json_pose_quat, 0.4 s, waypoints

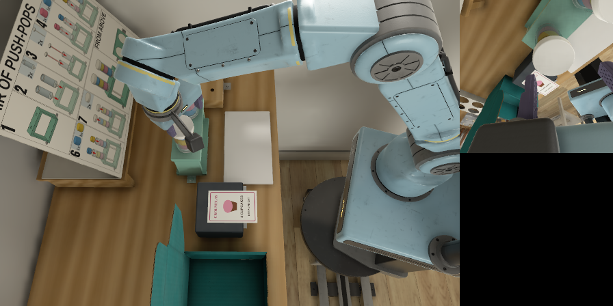R 604 161 238, 0 0 -100, -36 -93 0, 72. Base. Camera 393 413 813, 14 -37 -92, -96 -30 -2
{"arm": {"position": [0.604, 0.161, 0.238], "rotation": [0.001, 0.983, -0.184, -0.002], "gripper": 0.072}, "base": [0.000, 0.000, 0.000]}

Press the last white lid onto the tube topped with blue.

{"arm": {"position": [0.539, 0.142, 0.277], "rotation": [0.001, 0.983, -0.184, 0.000], "gripper": 0.071}}
